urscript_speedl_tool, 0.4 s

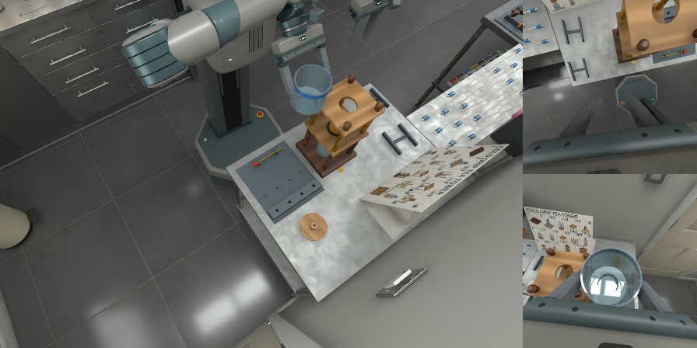R 154 651 513, 35 77 -54, -84 0 -54, 100. L 338 727 806, 0 100 0, -87 0 -50, 73. Base. Camera 1901, 2 92 39, 100 -2 0

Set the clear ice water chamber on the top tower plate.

speedl(in_tool([0.000, 0.000, 0.000, 0.00, 0.00, 0.00]), a=5) # right
rq_move(77) # right
speedl(in_tool([-0.001, 0.000, 0.000, 0.00, 0.00, 0.00]), a=5) # left
rq_move(109) # left
set_base([0.061, 0.200, 0.111])
